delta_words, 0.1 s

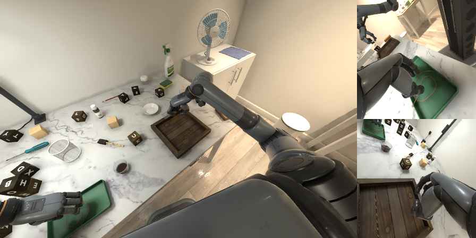R -2 467 425, 0 100 0, -100 0 8, 7, tips 18 30 108, 25 63 109, 6 44 75, -13 40 67. L -393 537 20, -1 100 -2, -93 -1 -37, 36, tips 17 -21 123, 26 -73 124, 6 -73 124, -15 -73 121. Base. Head -20 50. Camera 593, 0 76 65, 100 0 0

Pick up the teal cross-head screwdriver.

R right 0 open 1t500500500i501500500m500500500r500500500 L right 1 up 55 away 1 tipaway 0 open 1t500501500i500500500m500500500r500500500
